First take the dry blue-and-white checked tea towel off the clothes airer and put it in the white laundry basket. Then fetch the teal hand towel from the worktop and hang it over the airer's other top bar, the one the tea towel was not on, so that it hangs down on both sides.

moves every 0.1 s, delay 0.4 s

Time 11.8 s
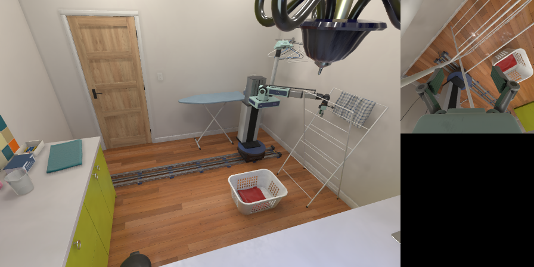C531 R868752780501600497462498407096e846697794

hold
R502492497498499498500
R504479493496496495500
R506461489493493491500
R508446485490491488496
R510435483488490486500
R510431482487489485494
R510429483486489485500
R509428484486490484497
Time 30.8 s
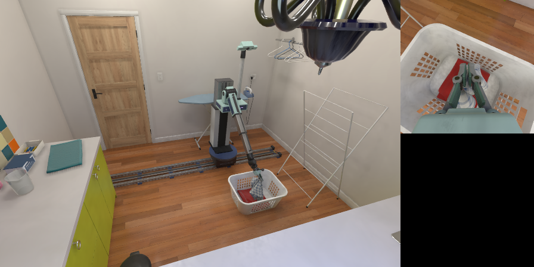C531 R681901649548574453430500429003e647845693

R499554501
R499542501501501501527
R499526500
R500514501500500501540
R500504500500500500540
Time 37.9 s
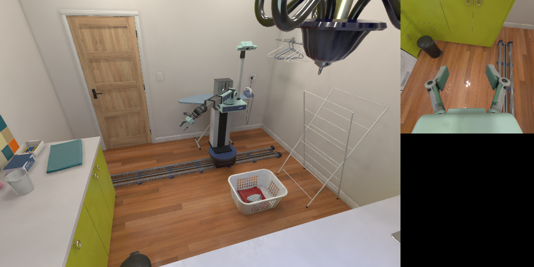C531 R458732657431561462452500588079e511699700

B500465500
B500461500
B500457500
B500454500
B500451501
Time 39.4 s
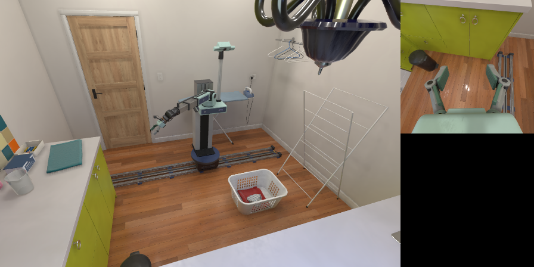C531 R385733634431562462452500588079e437699677

R500500499 B500426501
B500426500
B500426500
B500425500
B500425500
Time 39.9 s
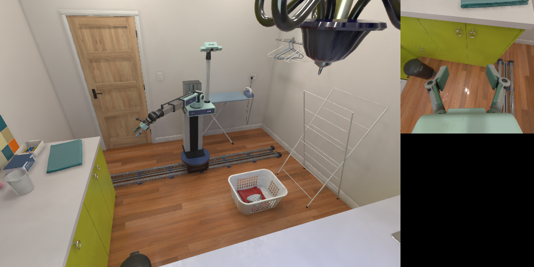C531 R347732623431562462452500588079e399698666

B500426500
B501427500
B501428501
B500429501
B500431500
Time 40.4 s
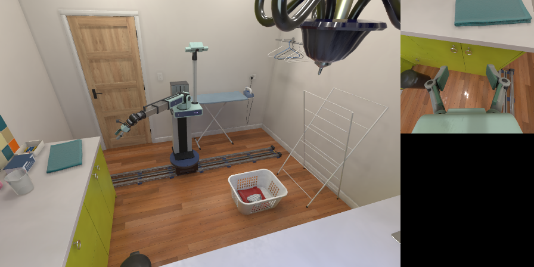C531 R311733612431562462452500588079e367698656

B500433500
B500435500
B500437500
B500440500
B500442500
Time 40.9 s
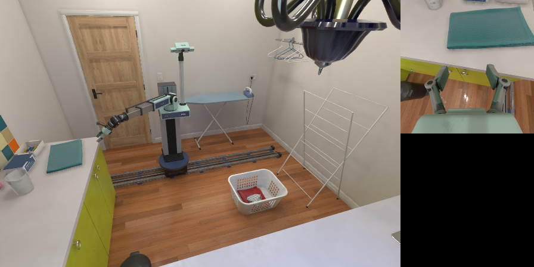C531 R271733599431562462452500588079e323698643

B500445500
B500449500
B500452501
B500456501
B500460500
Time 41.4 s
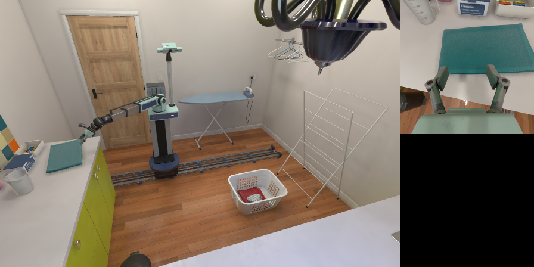C531 R242732591431562462452500588079e297698635

B500463500
B500467500
B500472500
B500476500
B500480500
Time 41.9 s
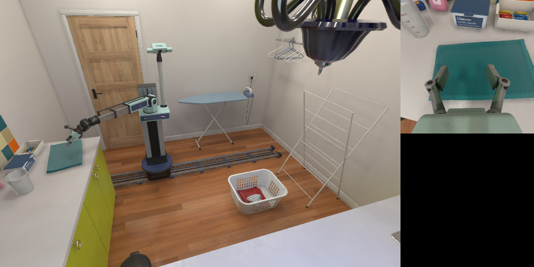C531 R217732583431562462452500587079e269698626

B500484500
B500489500
B500494500
hold
hold
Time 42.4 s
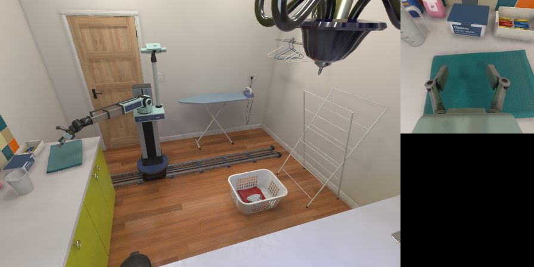C531 R205733580431562462452500587079e258698623

R501513501
R502528502500499500500
R504542503
R505549504500498500500
R505551504
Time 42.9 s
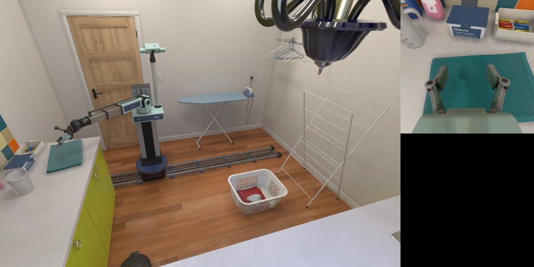C531 R204733579431561462452500587079e256699622

R505550504500498500500
R504543504
R503534503
R501525501
R501520501
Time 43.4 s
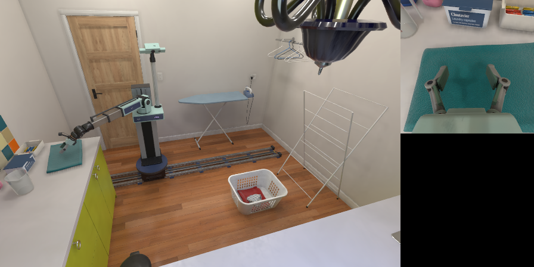C531 R205750580432561460450500587079e257712624

R500517500
R500515500
R500511500
hold
hold
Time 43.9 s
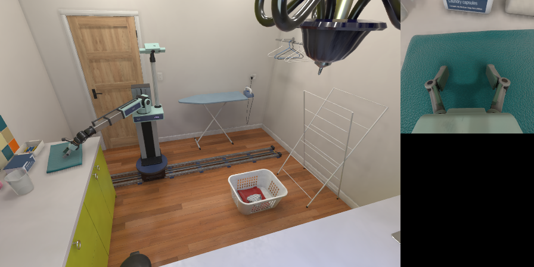C531 R206763581432561460449500586079e257725625

hold
R501501500500500500490
R501501501500500500490
R502500501500500500490
R503499501
R503499501501500499490
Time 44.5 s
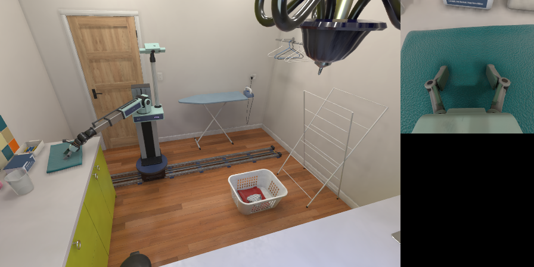C531 R206766581432561460449500586079e257727625

R502499501501500499490
R502499501500500499490
R502499501500500500500
R502499501500500500490
R502500501500500500490
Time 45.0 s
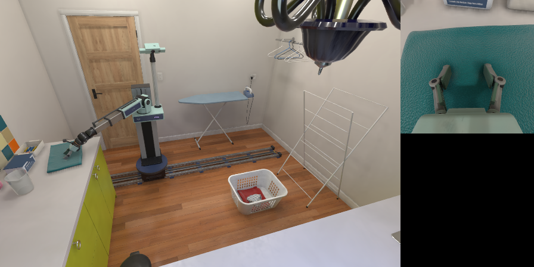C531 R207765582432561460449500586069e258727626

R501500501500500500490
R501500500500500500490
R501500500500500500490
R501499500500500499490
R501489500500500499490
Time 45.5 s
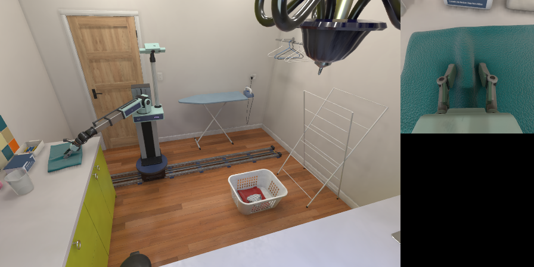C531 R207764582432561460449500586047e259726626

R500478500500500499490
R501467500500500500490
R502460500500500500490
R504451500500500500490
R507443500500500500491
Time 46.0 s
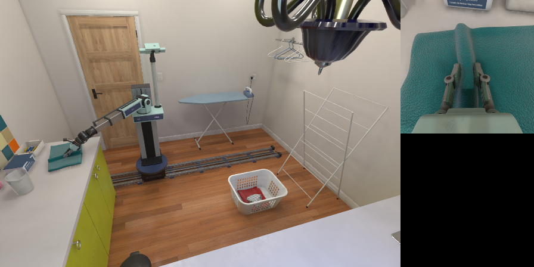C531 R208762582432562460449500586022e259723627

R509435500500500500491
R511431500500500501493
R512429500500499501493
R513428500500499501493
R515428499500499500500
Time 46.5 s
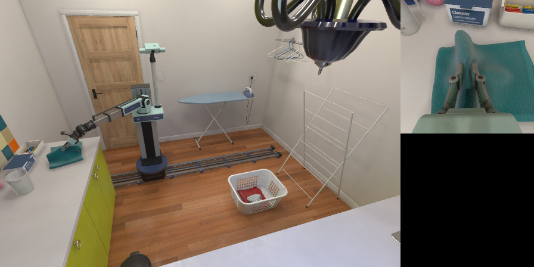C531 R210741582432562460449500586014e261706627

R519429498500498500500
R525431496500497500500
R530434494500496501500
R535436492499495501500
R538439491499494501500
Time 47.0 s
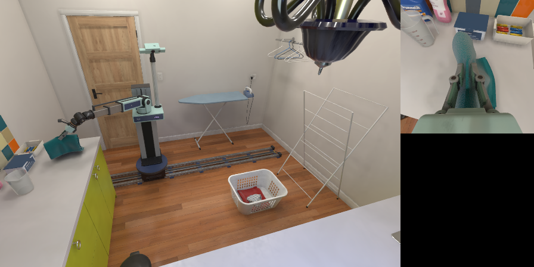C531 R215712582433562459448500586014e265681627

R542441490499493501500
R545443489500492501500
R548445487499492501500
R550447486499491501500
R552450486499491501500
